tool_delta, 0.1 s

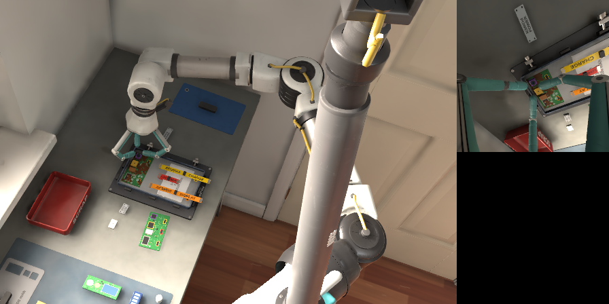R -109 1238 790, -10 99 -5, 22 -2 -98, 24, tips 0 -18 167, 16 10 167, -16 9 168. Camera 2037, 10 83 55, 99 -11 0

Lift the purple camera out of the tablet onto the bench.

R501499512500500500492t500503499i498498499m503498499
